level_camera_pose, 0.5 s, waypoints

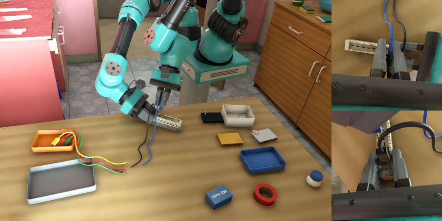R -12 611 772, 82 48 -31, -36 0 -93, 20. L 17 543 759, -20 83 -52, -93 1 36, 7. Camera 639, 4 60 80, 100 -6 0
R497653443582548469464500407020 L504636440480583448407501536007

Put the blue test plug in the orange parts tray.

R497654443582548469464500407000 L501610433476572435403490524000
